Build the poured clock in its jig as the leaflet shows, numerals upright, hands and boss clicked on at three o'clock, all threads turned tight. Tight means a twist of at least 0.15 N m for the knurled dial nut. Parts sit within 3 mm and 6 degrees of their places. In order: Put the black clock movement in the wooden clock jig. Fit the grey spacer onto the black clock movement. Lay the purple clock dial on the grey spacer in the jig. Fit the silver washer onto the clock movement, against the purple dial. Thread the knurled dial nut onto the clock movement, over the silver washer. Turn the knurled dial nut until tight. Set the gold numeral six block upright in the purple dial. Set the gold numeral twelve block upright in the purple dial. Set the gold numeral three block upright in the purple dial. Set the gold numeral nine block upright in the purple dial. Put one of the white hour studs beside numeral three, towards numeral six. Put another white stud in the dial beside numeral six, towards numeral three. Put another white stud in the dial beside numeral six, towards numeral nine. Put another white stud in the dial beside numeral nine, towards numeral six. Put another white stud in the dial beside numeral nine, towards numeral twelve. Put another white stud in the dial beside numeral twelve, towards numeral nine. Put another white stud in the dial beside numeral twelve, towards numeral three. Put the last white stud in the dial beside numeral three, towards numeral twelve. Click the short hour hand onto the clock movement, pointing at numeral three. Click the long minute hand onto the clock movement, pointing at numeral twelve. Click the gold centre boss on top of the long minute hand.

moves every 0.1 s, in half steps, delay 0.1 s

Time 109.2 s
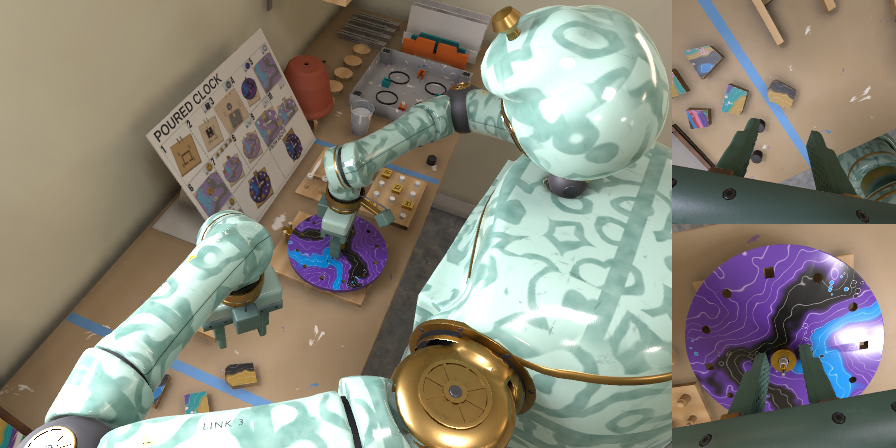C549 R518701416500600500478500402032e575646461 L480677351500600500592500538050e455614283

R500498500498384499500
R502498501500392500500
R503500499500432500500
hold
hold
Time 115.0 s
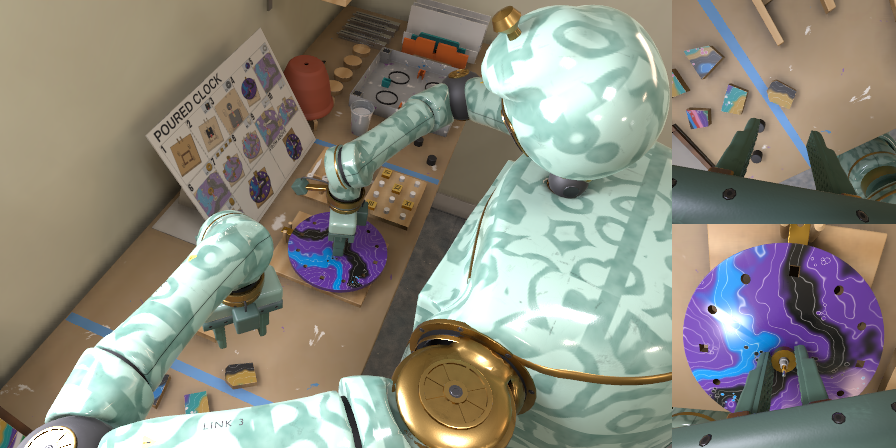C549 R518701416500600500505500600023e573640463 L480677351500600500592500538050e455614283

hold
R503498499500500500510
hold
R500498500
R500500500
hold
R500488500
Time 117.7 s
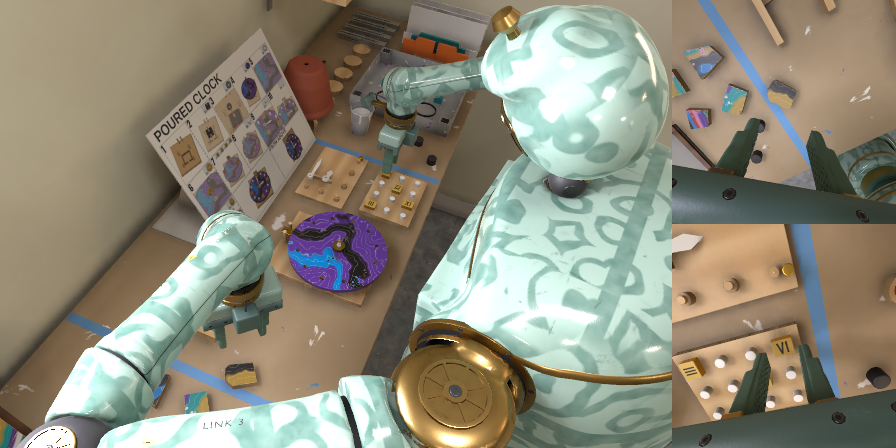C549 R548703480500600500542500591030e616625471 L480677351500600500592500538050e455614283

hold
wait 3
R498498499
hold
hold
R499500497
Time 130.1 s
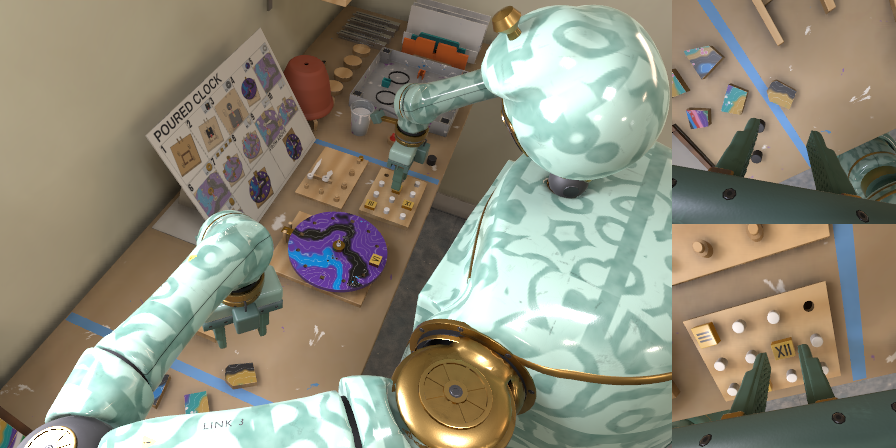C549 R553704468500600500542500591030e621623470 L480677351500600500592500538050e455614283

R499500497
hold
hold
R502512501501498498500
R503522499501494498500
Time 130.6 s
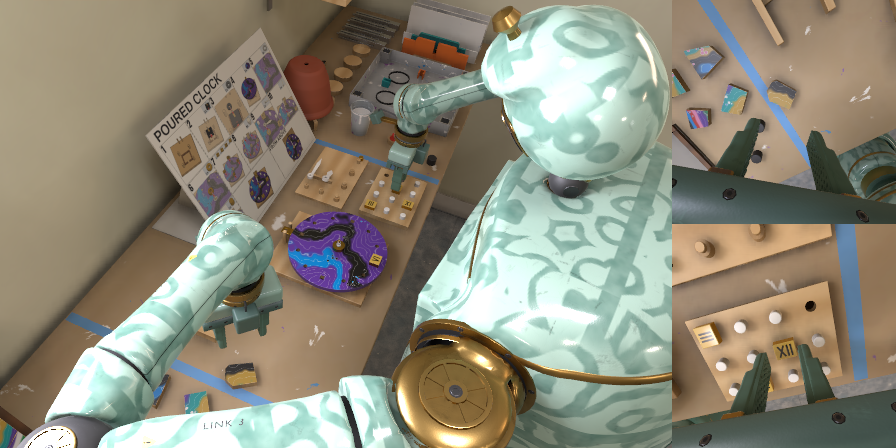C549 R553704467500600500542500591030e621623470 L480677351500600500592500538050e455614283

R501524498
R500520500
R502512501
hold
R501500498
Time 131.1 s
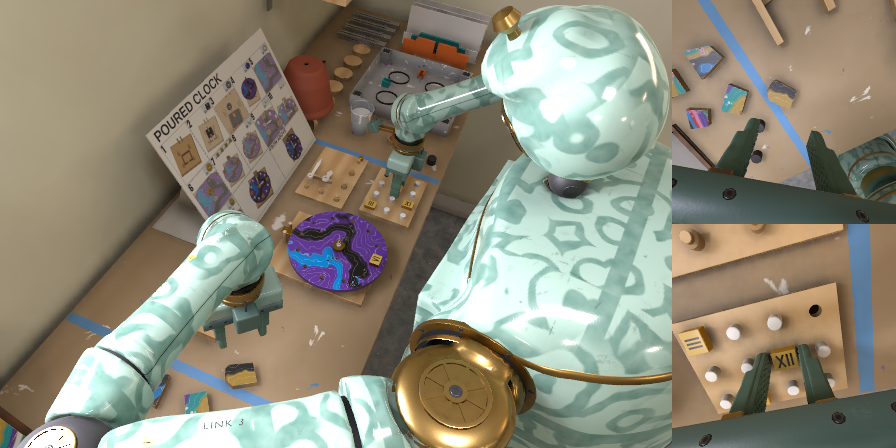C549 R553709467501600500540500592030e619626470 L480677351500600500592500538050e455614283

R501500498500500500486
hold
R500498500
hold
R500496500500500500492
R500486500
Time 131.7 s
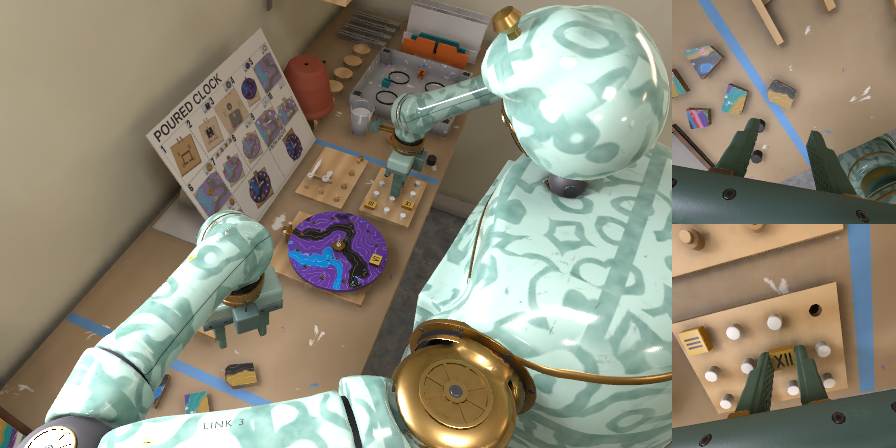C549 R553709467501600500540500592023e619626470 L480677351500600500592500538050e455614283

R497472497
R481454483
R461442469
R440446451
R426460437
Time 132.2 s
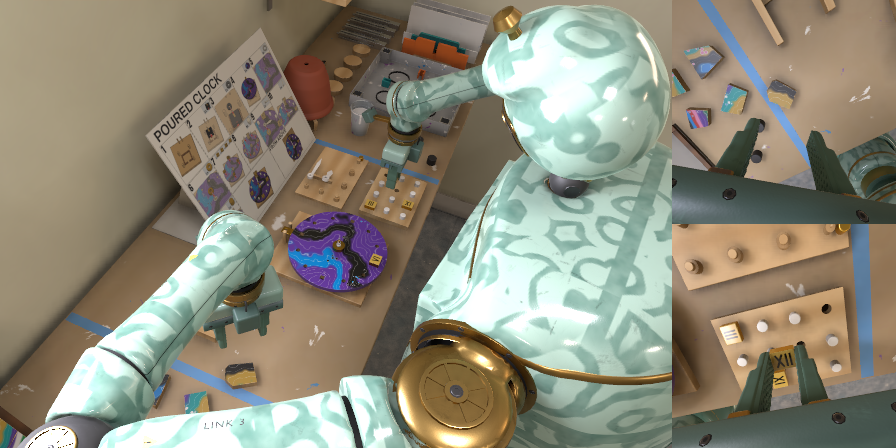C549 R547698463500600500540500592023e618624471 L480677351500600500592500538050e455614283

R420472432
R418480431
R417486429499498502500
R416490431
R417496429
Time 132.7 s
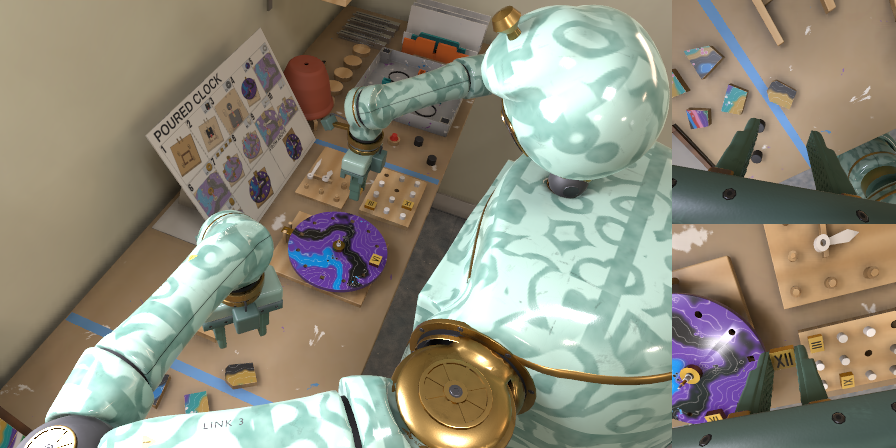C549 R525692444501600500539500592023e594630472 L480677351500600500592500538050e455614283

R417502429
R416508431
R422514433
R441522450
R465526470
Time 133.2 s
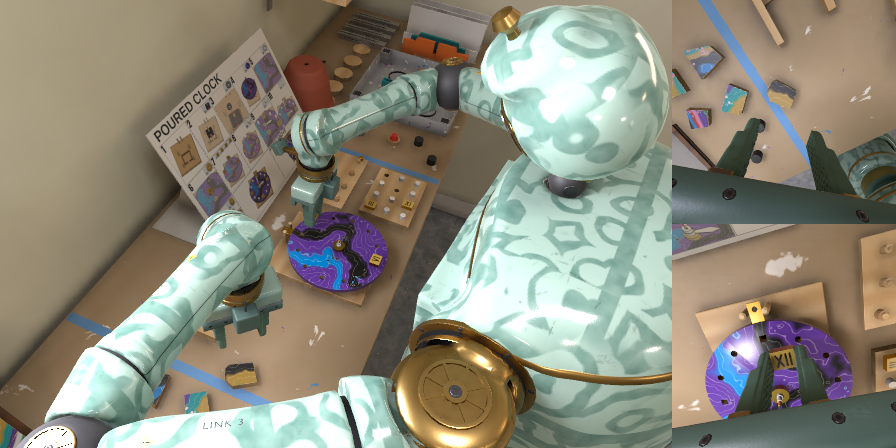C549 R503694426501600500539499592023e567634463 L480677351500600500592500538050e455613283

R486520488
hold
hold
hold
hold
hold
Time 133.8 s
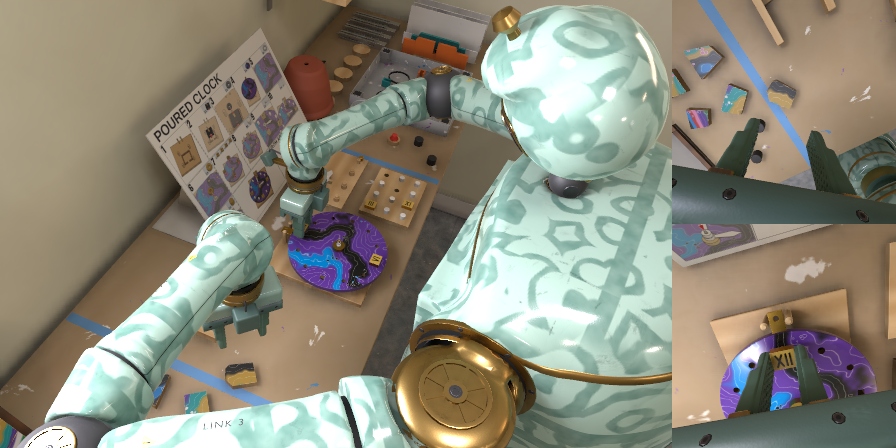C549 R500698424500600500539500592023e562636460 L480677351500600500592500538050e455614283

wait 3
R502500501
R502504501500498500500
R503508499
R503508499
R500508500
R500508500
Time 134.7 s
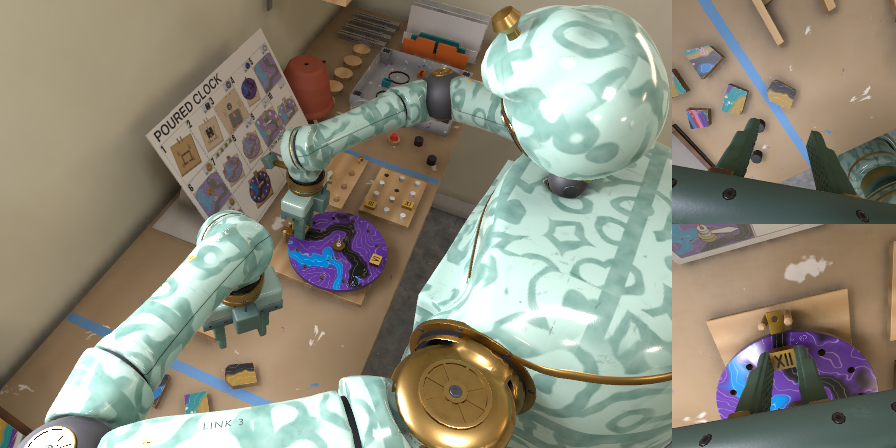C549 R500699424500600500538500592023e563637460 L480677351500600500592500538050e455614283

R503508499
R503508499
R500506500
R500502500
R500498500
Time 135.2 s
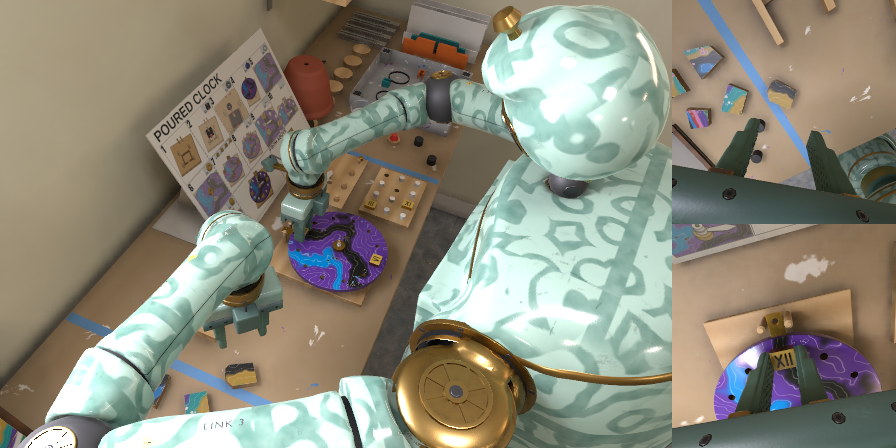C549 R500701424501600500538500592023e563638459 L480677351500600500592500538050e455614283

hold
hold
hold
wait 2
R502500501500500500510
R503500499500500500507
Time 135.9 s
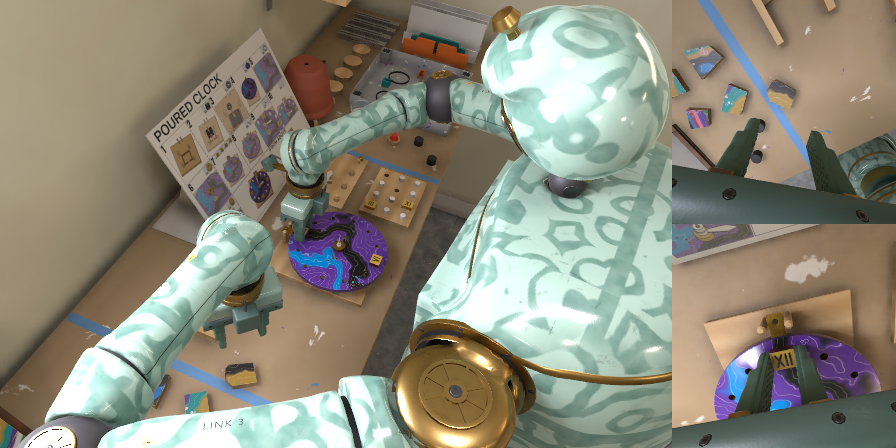C549 R500701424501600500538500592025e563638459 L480677351500600500592500538050e455614283

R501500498
hold
R500492500
R500478500
R516470513
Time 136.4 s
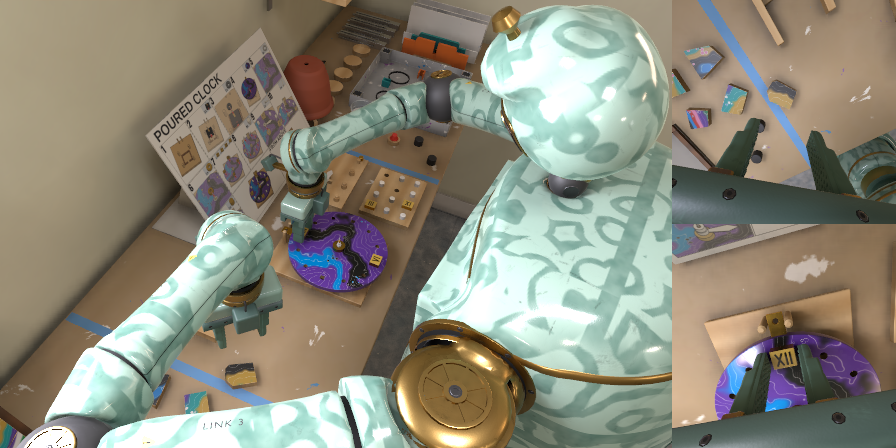C549 R500700424501600500538500592030e563638459 L480677351500600500592500538050e455614283

R542470535500502500500
R567478554500502500496
R580488563500502500500
R585498567500504500500
R586504568
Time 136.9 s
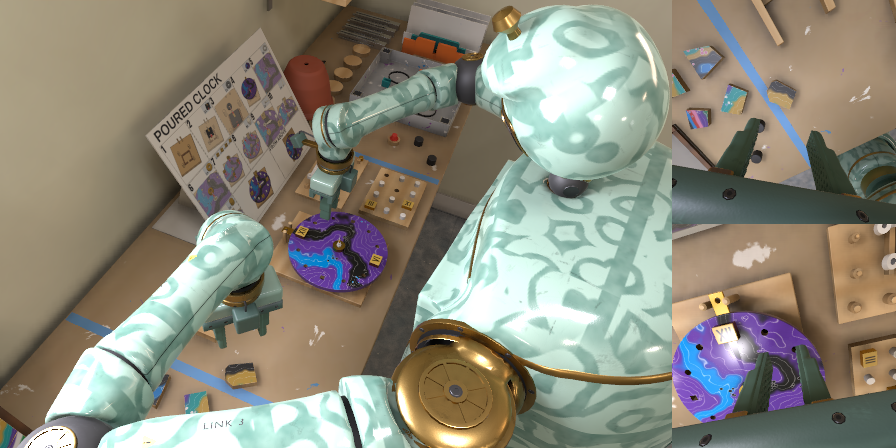C549 R515694436500600500540500592026e577633467 L480677351500600500592500538050e455614283

R586512570501504498500
R583522567
R568532554500502500500
R543538533500502500500
R523532518
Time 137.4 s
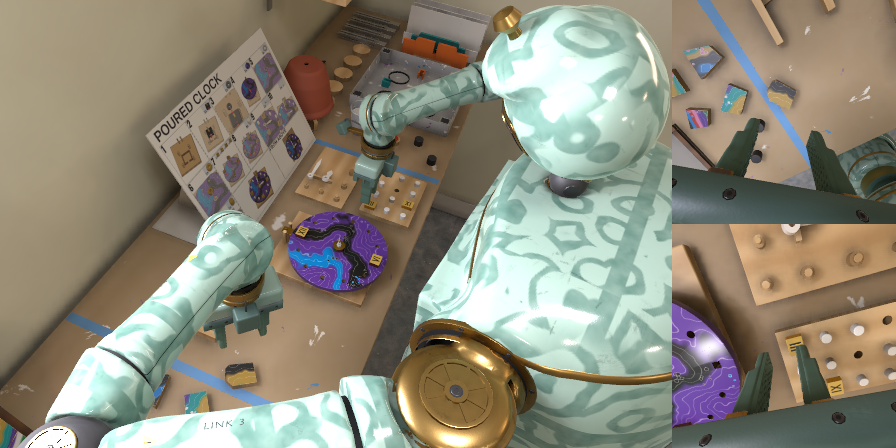C549 R535700452500600500542500591026e603630471 L480677351500600500592500538050e455614283

hold
R502502501
hold
hold
R500512500500496500500
R500522500500494500500
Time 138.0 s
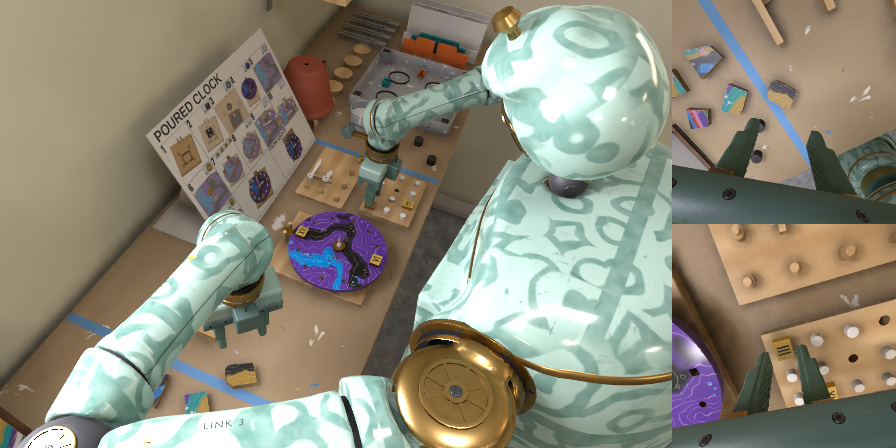C549 R537704454500600500542500591026e605631471 L480677351500600500592500538050e455614283

R503524499500496500500
R503520499500498500500
R500512500
hold
hold
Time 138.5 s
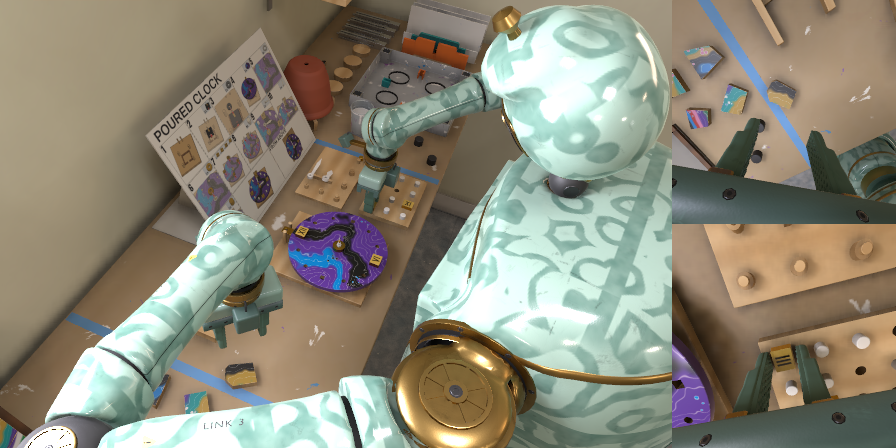C549 R537709454500600500540500592026e605633470 L480677351500600500592500538050e455614283

R501498498500500500487
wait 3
R500500500500500500492
hold
hold
R500486500
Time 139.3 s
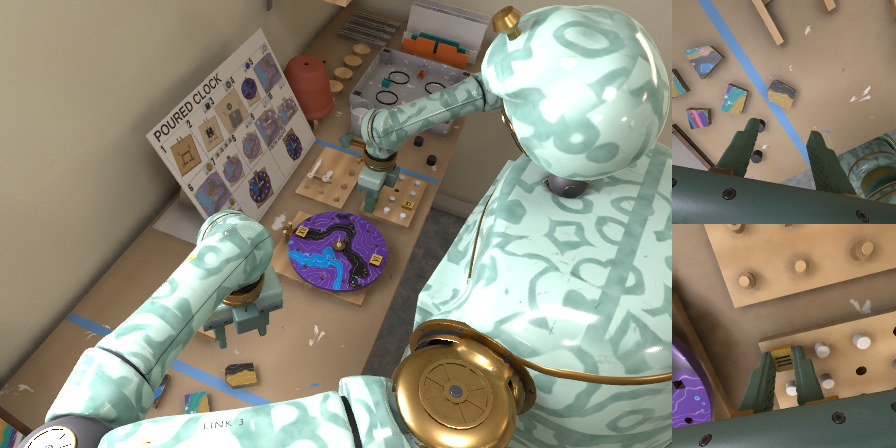C549 R537709454500600500540500592019e604633470 L480677351500600500592500538050e455614283

R500472500500498500500
R500470500500488500500
R501476498500474500500
R499472493500458500500
R494466489498446499500
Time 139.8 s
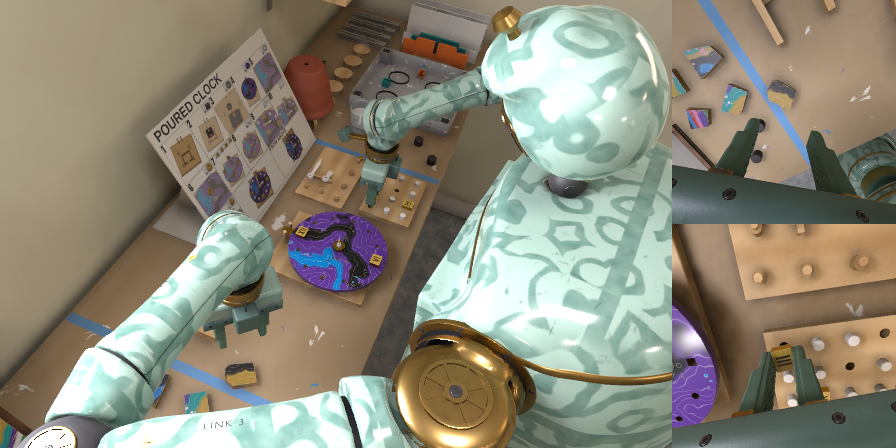C549 R537703453500600500526500596019e605631471 L480677351500600500592500538050e455614283

R488464482498438499500
R485466474500434500500
R483472469500434500500
R481480466500432500500
R479486461500430500500
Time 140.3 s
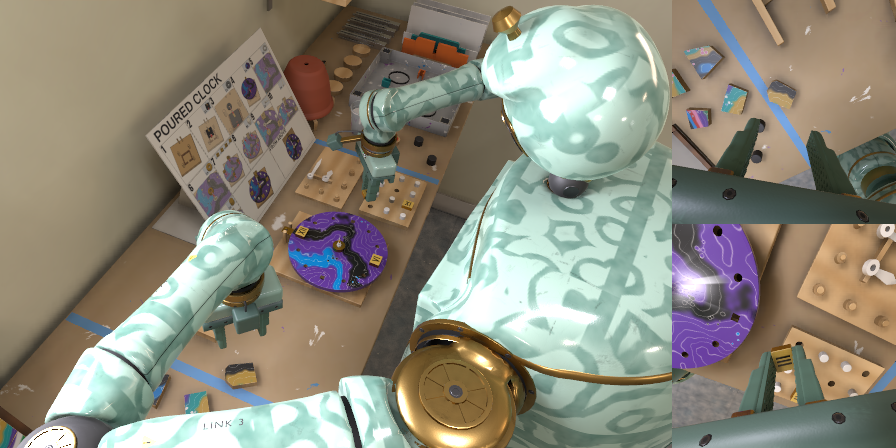C549 R533694447500600500467500594019e602629472 L480677351500600500592500538050e455614283

R477492460500434500500
R477500460500434500500
R479506463500436500500
R484512470500444500500
R489518478500454500500
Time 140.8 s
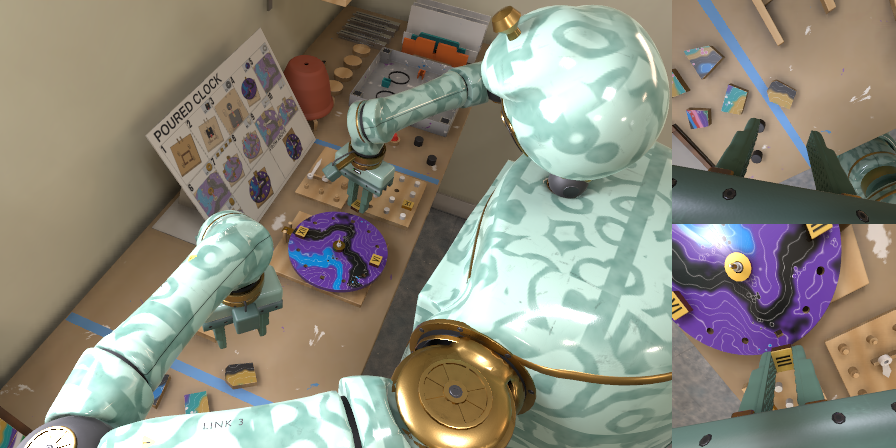C549 R527694437500600500417500556019e592633470 L480677351500600500592500538050e455614283

R494520489500470500500
R498518495500484500500
R501510498
hold
R500500500500500500500
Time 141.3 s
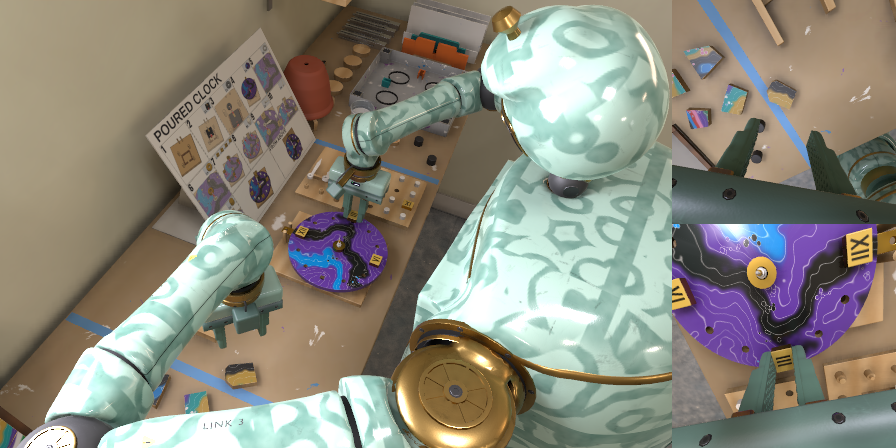C549 R526698435500600500408500539019e589636469 L480677351500600500592500538050e455614283

hold
hold
R501502498
R501506498
R501508498
R500508500
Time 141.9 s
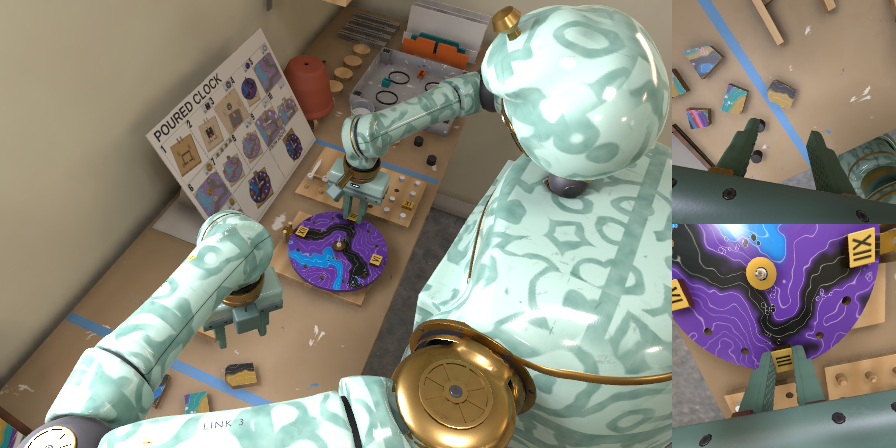C549 R526699435500600500408500539019e589637469 L480677351500600500592500538050e455614283

R502510501
R502510501
hold
R500500500
hold
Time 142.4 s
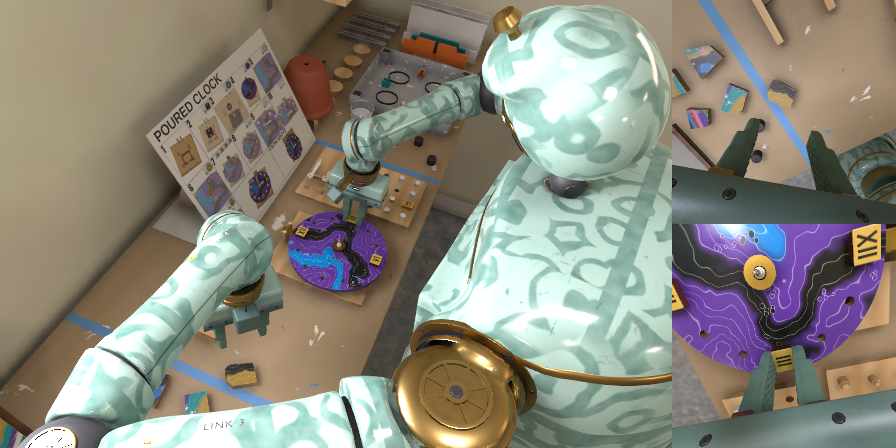C549 R526701435500600500408500539019e590638468 L480677351500600500592500538050e455614283

hold
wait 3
R501500498500500500511
hold
hold
hold
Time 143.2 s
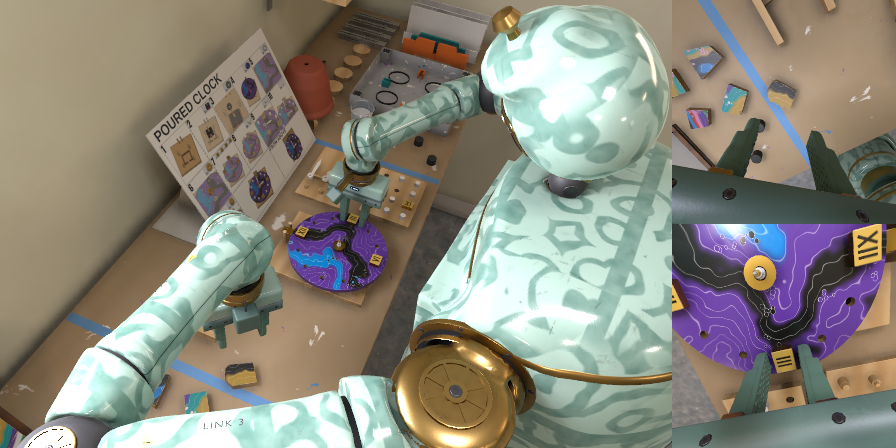C549 R526701435500600500408500539030e589638468 L480677351500600500592500538050e455614283

R500496500
R500486500
R504474502
R524472514
R548478531500502500500
R565486542500504500500
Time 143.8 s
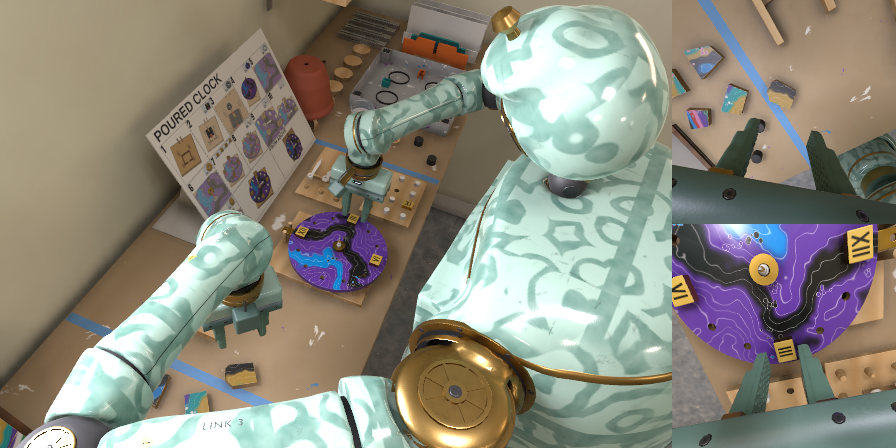C549 R528697436500600500408500539030e592635470 L480677351500600500592500538050e455614283

R576494547
R579502550500502500500
R577508549
R576518547498502499500
R570526544498504499500
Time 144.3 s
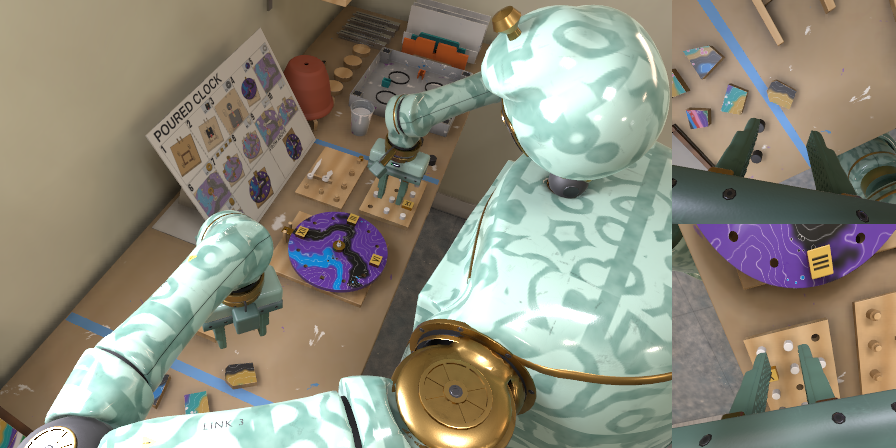C549 R547696448499600500409499541030e615627471 L480677351500600500592500538050e455614283

R550532531
R524532514
R508522506
hold
hold
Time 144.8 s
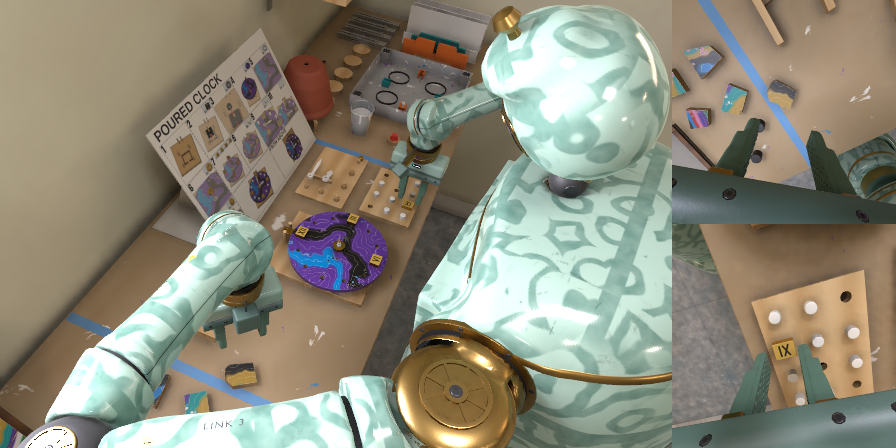C549 R558704455500600499409500542030e625623468 L480677351500600500592500538050e455614283

hold
hold
hold
R499500497
hold
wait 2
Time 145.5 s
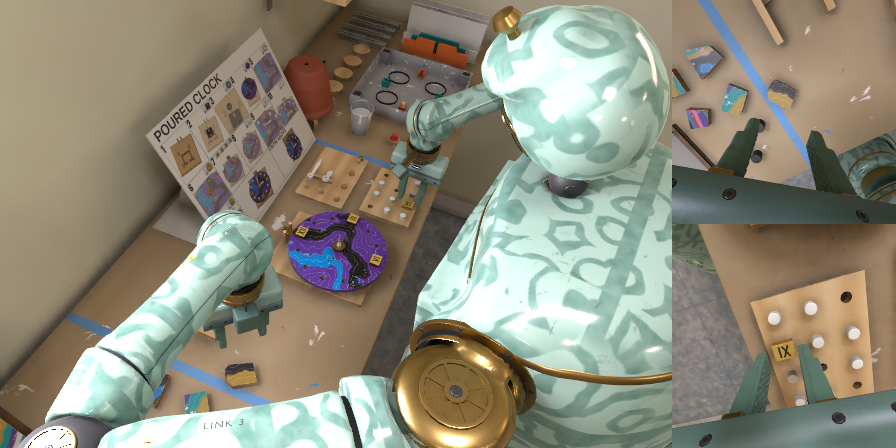C549 R558704455500600500409500543030e625624468 L480677351500600500592500538050e455614283

R500510500503496499500
R500520500503492499500
R500524500
R500520500
R500512500
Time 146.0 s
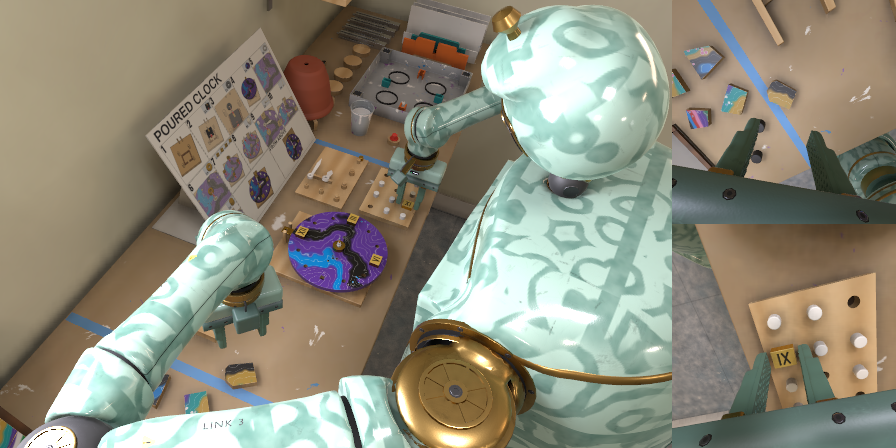C549 R558708455500600500408500539030e624625468 L480677351500600500592500538050e455614283

hold
hold
R501498498500500500486
hold
hold
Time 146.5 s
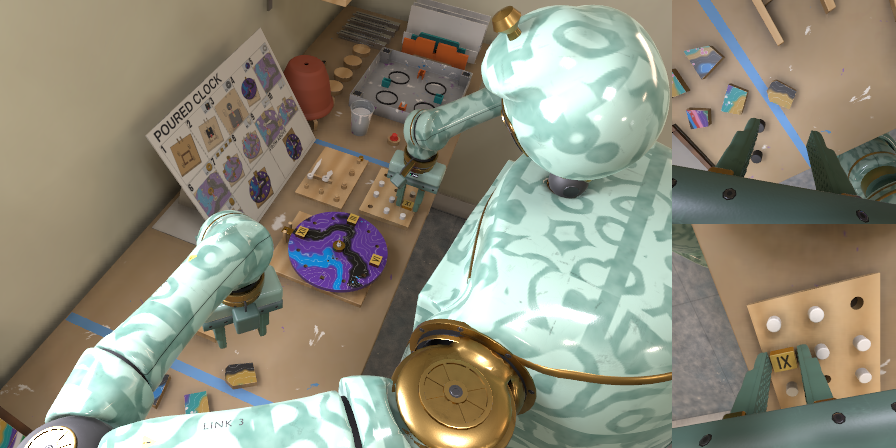C549 R558709455500600501408500539023e623626468 L480677351500600500592500538050e455614283

hold
hold
R502500501500500500492
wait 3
R500486500
R498470499500502500500
R494456493500514500500
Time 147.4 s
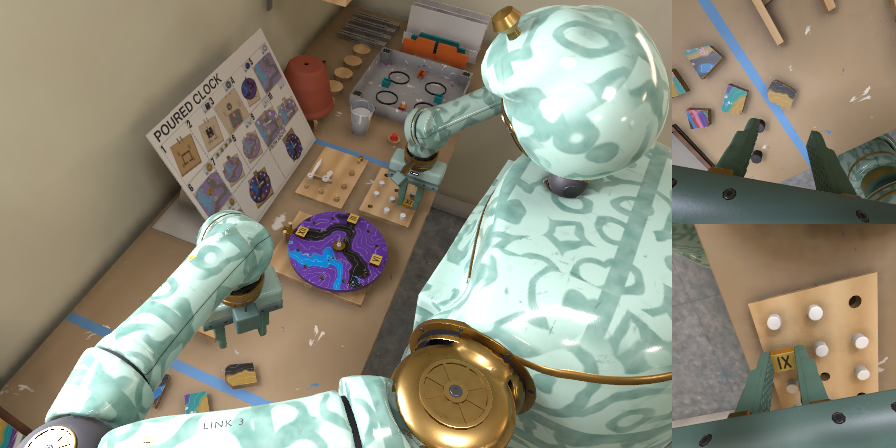C549 R558707455500600501408500540023e624626468 L480677351500600500592500538050e455614283

R486446481500528500500
R467438460500544500500
R448436437500556500500
R435448421500562500500
R428460412500564500500
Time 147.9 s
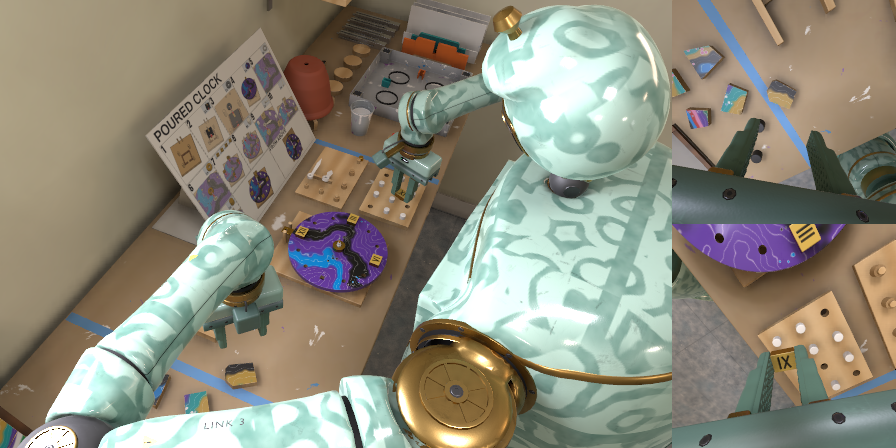C549 R549692445500600501429500570023e618625470 L480677351500600500592500538050e455614283

R423472408498564499500e373522504
R422482405498564499500
R422492405500566500500
R423500403499566502500
R423510403499566502500
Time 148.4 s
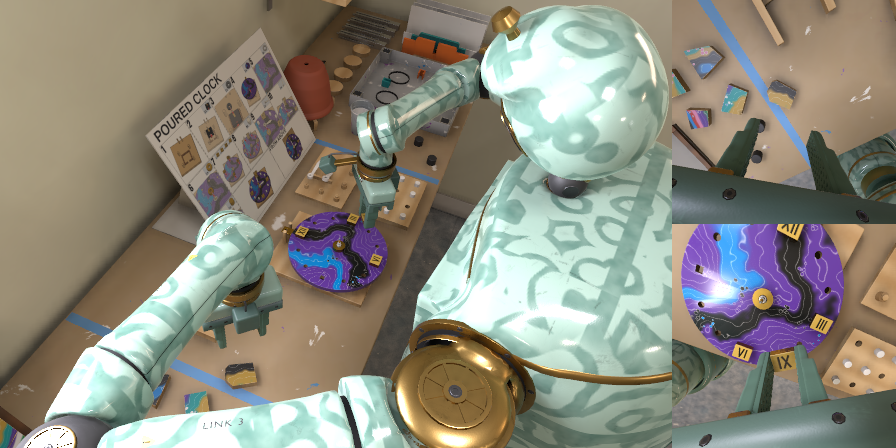C549 R528687420501600500481500598023e585631470 L480677351500600500592500538050e455614283

R426518407499564502500
R435530421499558502500
R447538435499550502500
R469540459498534504500
R486534481498520504500e493532480
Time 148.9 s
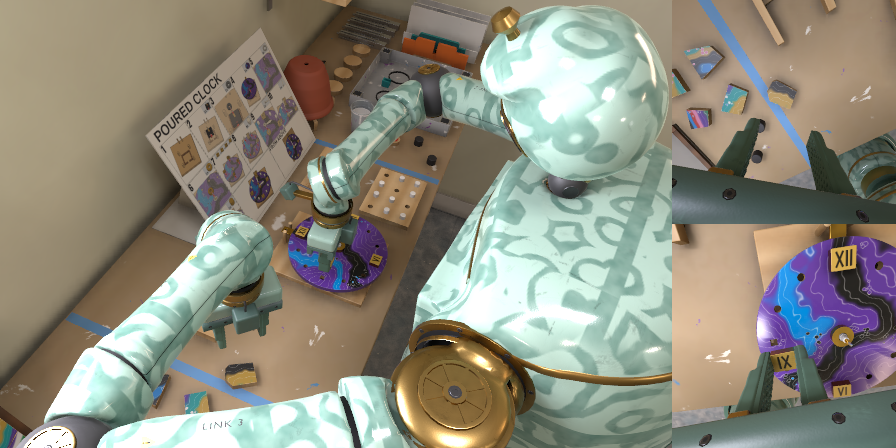C549 R511694399502600500533499594023e556634457 L480677351500600500592500538050e455614283

R496522494499510502500
hold
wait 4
R502500501
hold
R502498501
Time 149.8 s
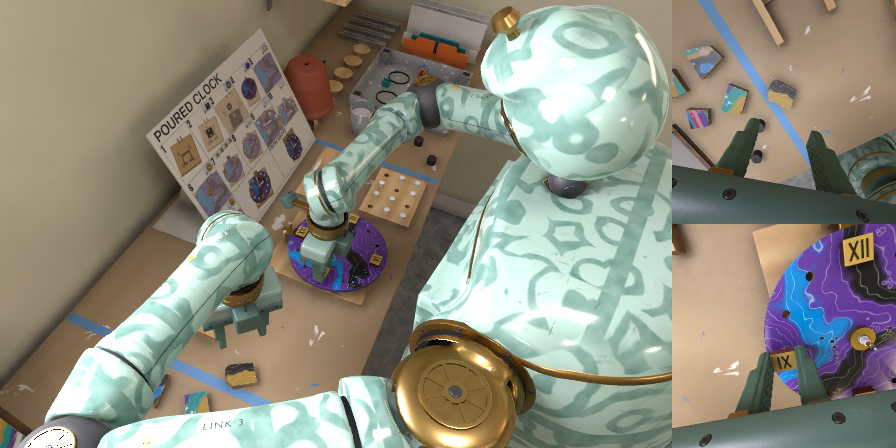C549 R510698398500600500539500592023e555638454 L480677351500600500592500538050e455614283

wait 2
R500500500
R502504501
R502508501
R502510501
R500510500
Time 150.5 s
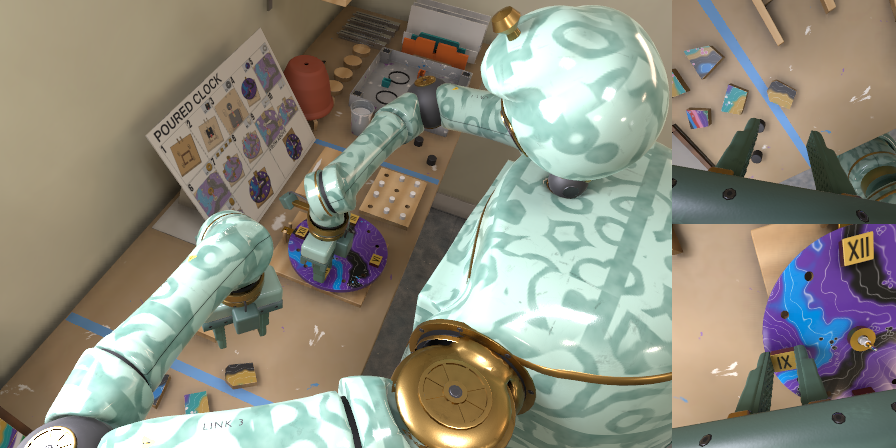C549 R510699398501600500539500592023e556639454 L480677351500600500592500538050e455614283

R500510500
R502496501
hold
hold
hold
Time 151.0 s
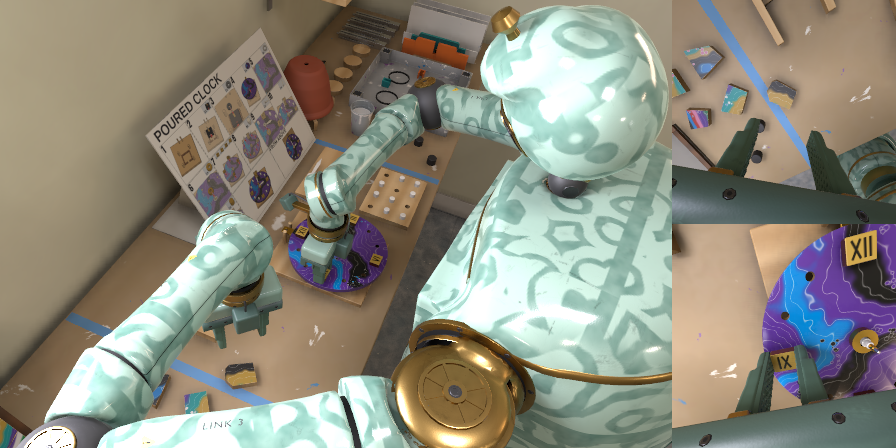C549 R510699398500600500539500592023e556639454 L480677351500600500592500538050e455614283

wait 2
R500500500
R500504500
R500508500
R502508501
R502506501
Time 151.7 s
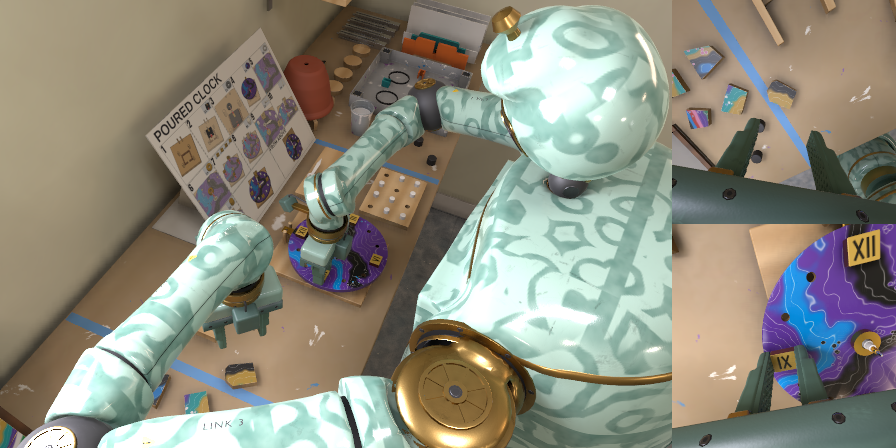C549 R510700398500600500539500592023e556640454 L480677351500600500592500538050e455614283

hold
hold
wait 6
R502500501500500500510
R502500501500500500507
hold
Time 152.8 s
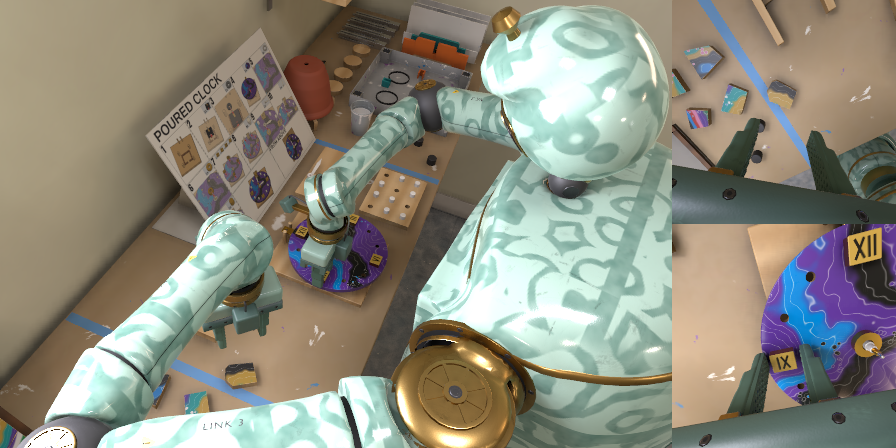C549 R510701398500600499539500592033e556640454 L480677351500600500592500538050e455614283

hold
R501492498
R500480500
R508468512500496500500
R526458537500490500500
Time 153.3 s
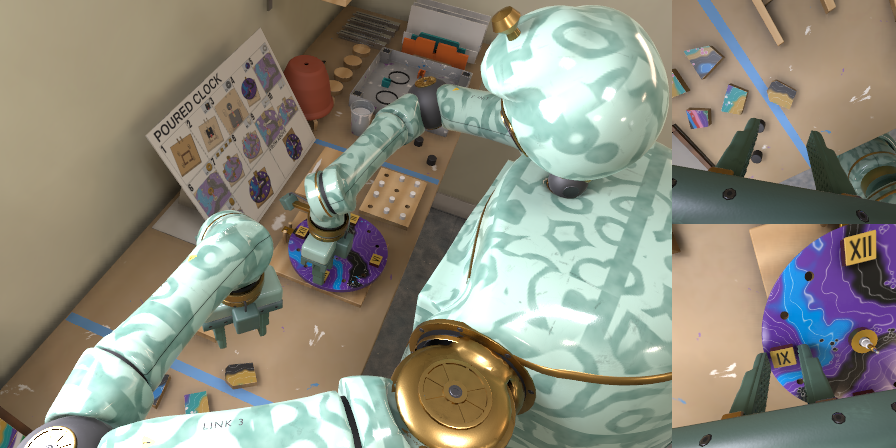C549 R510698398500600500539500592030e556639454 L480677351500600500592500538050e455614283

R545458560500484500491
R557468578500478500500
R563480584501478498500
R565488588501478498500
R567492590501478498500e614488534
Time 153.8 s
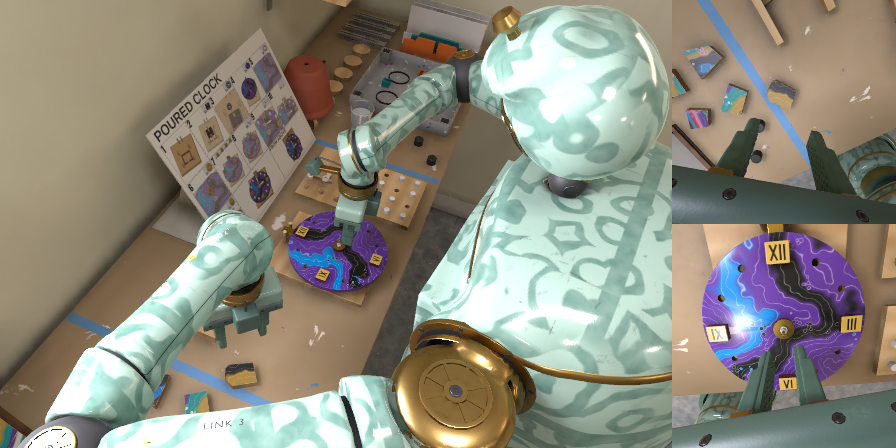C549 R524690417500600500522500597021e573631467 L480677351500600500592500538050e455614283

R567496590501478498500
R567500590501476498500
R565502588500476500500
R565506588500478500500
R567508590503478499500
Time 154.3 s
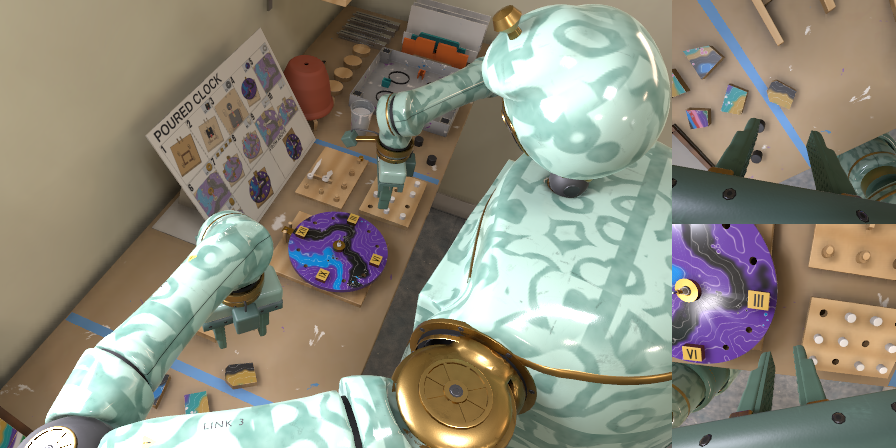C549 R542690441500600499501501600021e604626472 L480677351500600500592500538050e455614283

R565512588503478499500
R564518587500478500500
R563524584500478500500
R563534584501476498500
R552542569501480498500
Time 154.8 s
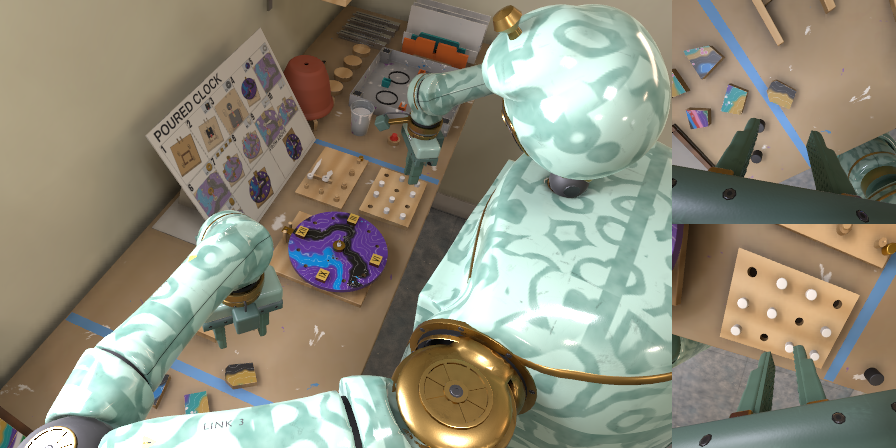C549 R559695464500600500480500598021e627618469 L480677351500600500592500538050e455613283

R532546543502486501500
R516536519502492501500
R507518505
hold
hold
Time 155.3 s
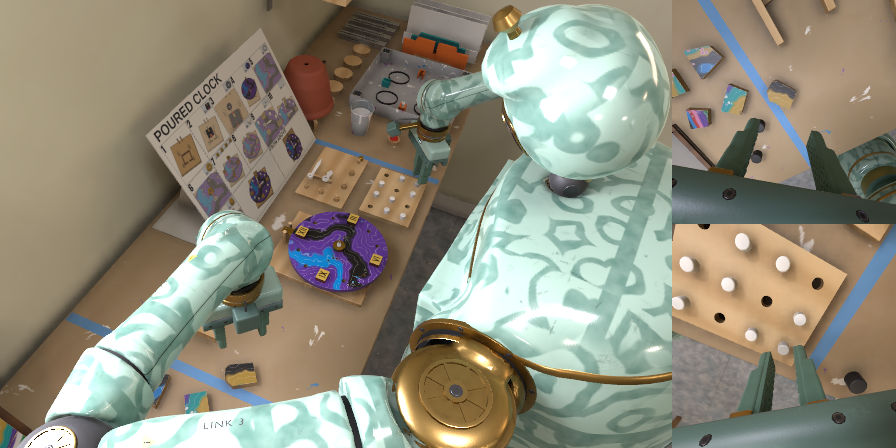C549 R565704473500600500471500596021e631617467 L480677351500600500592500538050e455613283

hold
hold
R498498499
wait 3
R501510498500498500500
R501522498
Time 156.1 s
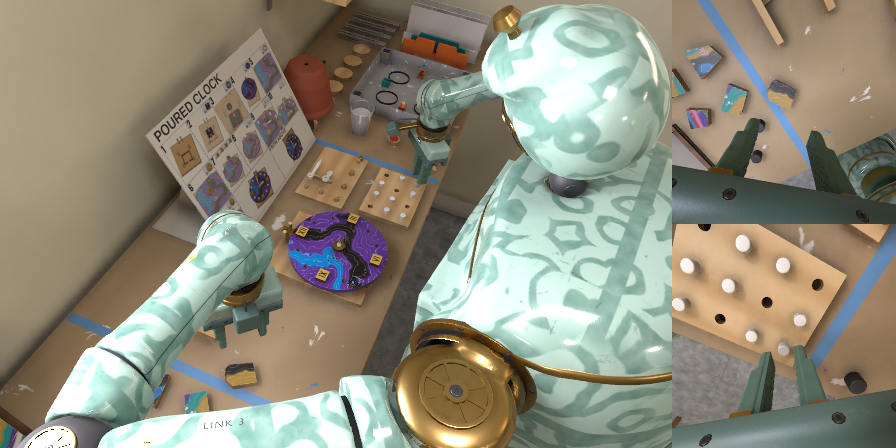C549 R565704473500600500471500596021e630618467 L480677351500600500592500538050e455613283

R500524500
R500520500
hold
hold
hold
